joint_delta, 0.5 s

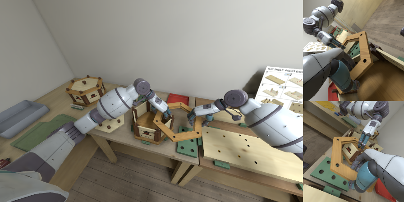R joints 57 54 -48 110 89 -72 -39, 584 -190 148, 0 -3 -100, 14 99 -3, 40, tips 21 27 153, 33 88 154, 9 88 154. L joints 54 36 -43 110 75 -79 -57, 614 54 148, 29 -3 -96, 23 97 4, 48, tips 21 -23 153, 34 -92 155, 9 -90 155. Torso joints 545. Base. Head 12 41. Camera 142 17 681, 73 15 -66, 21 -98 0

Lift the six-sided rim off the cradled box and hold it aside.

R500500500501499500502485t502526493i499487497m499485495 L529503512511542467496511t500505500i500495500m500494500 B500500500
